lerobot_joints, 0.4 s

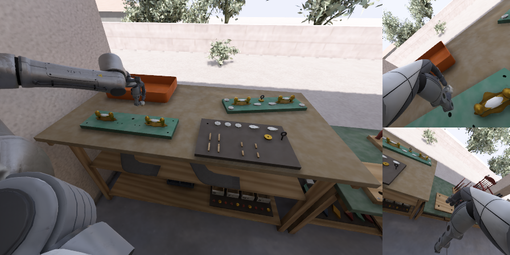R joints 16 136 -14 127 110 -36 35, 501 -451 255, 0 0 -100, 100 0 0, 104, tips 9 -10 133, 25 112 135, 7 113 135, -11 113 131. L joints 101 105 -118 113 64 -43 63, 586 585 108, 3 0 -100, -94 -35 -3, 11, tips 17 -32 122, 18 -69 124, 7 -49 68, -11 -46 61. Torso joints 571. Base. Head 29 39. Camera 128 43 482, 68 38 -63, 49 -87 0
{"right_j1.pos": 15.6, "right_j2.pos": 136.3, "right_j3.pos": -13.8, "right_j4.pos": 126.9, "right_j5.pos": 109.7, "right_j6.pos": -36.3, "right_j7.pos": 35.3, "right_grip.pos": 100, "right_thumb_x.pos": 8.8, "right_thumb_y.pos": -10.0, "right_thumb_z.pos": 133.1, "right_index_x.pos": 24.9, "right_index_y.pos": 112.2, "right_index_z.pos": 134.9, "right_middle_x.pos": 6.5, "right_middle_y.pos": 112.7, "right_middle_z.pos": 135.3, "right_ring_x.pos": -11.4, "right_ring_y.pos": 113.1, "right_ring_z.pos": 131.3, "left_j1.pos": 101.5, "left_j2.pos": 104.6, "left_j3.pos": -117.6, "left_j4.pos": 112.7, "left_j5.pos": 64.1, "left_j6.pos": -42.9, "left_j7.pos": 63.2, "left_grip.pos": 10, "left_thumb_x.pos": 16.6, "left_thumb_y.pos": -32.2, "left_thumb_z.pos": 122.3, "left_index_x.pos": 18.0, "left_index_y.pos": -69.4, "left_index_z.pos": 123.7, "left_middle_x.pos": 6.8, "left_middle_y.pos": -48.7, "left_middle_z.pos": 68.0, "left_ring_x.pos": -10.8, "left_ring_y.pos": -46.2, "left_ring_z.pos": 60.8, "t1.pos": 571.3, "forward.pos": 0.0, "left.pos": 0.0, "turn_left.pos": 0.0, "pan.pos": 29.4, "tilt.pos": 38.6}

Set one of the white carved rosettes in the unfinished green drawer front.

{"right_j1.pos": 15.5, "right_j2.pos": 136.4, "right_j3.pos": -13.7, "right_j4.pos": 126.9, "right_j5.pos": 109.7, "right_j6.pos": -36.3, "right_j7.pos": 35.4, "right_grip.pos": 100, "right_thumb_x.pos": 8.8, "right_thumb_y.pos": -9.9, "right_thumb_z.pos": 133.1, "right_index_x.pos": 24.9, "right_index_y.pos": 112.2, "right_index_z.pos": 134.9, "right_middle_x.pos": 6.5, "right_middle_y.pos": 112.7, "right_middle_z.pos": 135.4, "right_ring_x.pos": -11.4, "right_ring_y.pos": 113.1, "right_ring_z.pos": 131.4, "left_j1.pos": 99.2, "left_j2.pos": 110.3, "left_j3.pos": -117.0, "left_j4.pos": 103.6, "left_j5.pos": 75.5, "left_j6.pos": -36.8, "left_j7.pos": 44.1, "left_grip.pos": 0, "left_thumb_x.pos": 16.7, "left_thumb_y.pos": -39.2, "left_thumb_z.pos": 120.0, "left_index_x.pos": 19.3, "left_index_y.pos": -61.6, "left_index_z.pos": 120.8, "left_middle_x.pos": 6.8, "left_middle_y.pos": -48.7, "left_middle_z.pos": 68.7, "left_ring_x.pos": -10.8, "left_ring_y.pos": -46.3, "left_ring_z.pos": 60.8, "t1.pos": 571.2, "forward.pos": 0.0, "left.pos": 0.1, "turn_left.pos": 0.0, "pan.pos": 29.3, "tilt.pos": 38.7}
